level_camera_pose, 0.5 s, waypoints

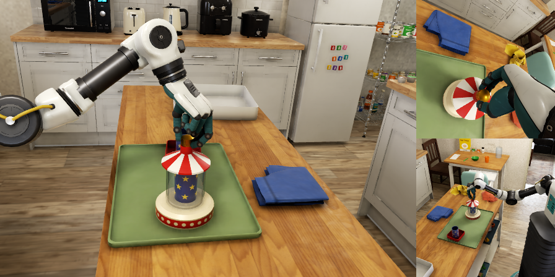R -25 331 727, -17 98 5, 95 18 -25, 21, tips 15 28 125, 24 62 126, 7 64 125, -9 40 59, -21 40 53. Base. Camera 535, 2 41 91, 100 -6 0
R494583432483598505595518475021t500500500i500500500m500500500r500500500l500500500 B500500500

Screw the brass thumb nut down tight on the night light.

R494583432488599512572517433006t501516495i498492498m500492497r499502498l500501498
